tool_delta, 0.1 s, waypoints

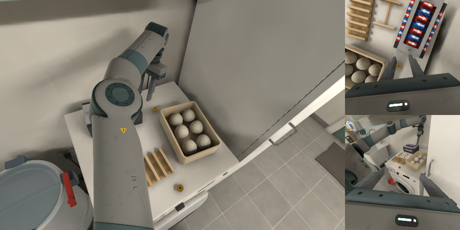R 571 360 143, -88 43 20, 36 34 87, 128. L -44 568 527, -13 97 -18, -83 -1 56, 44. Base. Camera 701, 11 79 60, 99 -14 0

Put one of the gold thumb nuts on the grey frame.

R500500500500500500500 L455468519503479479500 B500500500
